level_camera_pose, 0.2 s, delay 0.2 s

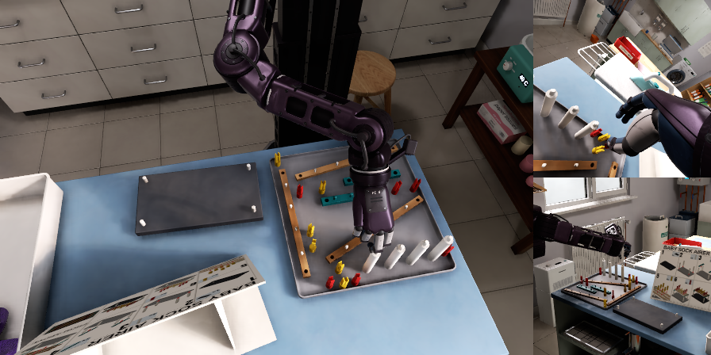R 174 636 279, 0 100 -2, 13 -2 -99, 31, tips 13 18 104, 20 61 105, 5 61 105, -8 33 56, -18 33 50. Base. Camera 809, -2 84 53, 100 3 0
R544659320500600498513498401031t500500500i500500500m500500500r500500500l500500500 B500500500

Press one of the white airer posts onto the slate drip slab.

R550667316500600498513498401031t500499500
